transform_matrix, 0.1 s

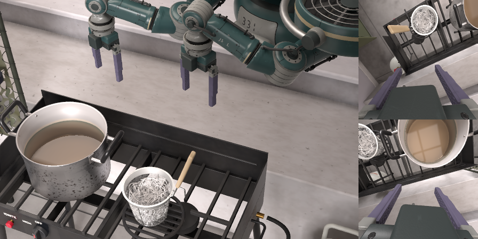R 392 -309 323, 0 0 -100, 0 -100 0, 80. L 349 2 393, 0 0 -100, 0 -100 0, 80. Camera 1159 786 1375, -50 -53 -69, -71 71 -3
right matrix: 1.000 0.000 0.000 0.392 0.000 -1.000 0.001 -0.309 0.000 -0.001 -1.000 0.323; gripper: 0.080
left matrix: 1.000 0.000 0.000 0.349 0.000 -1.000 0.000 0.002 0.000 0.000 -1.000 0.393; gripper: 0.080

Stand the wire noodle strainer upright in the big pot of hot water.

stay
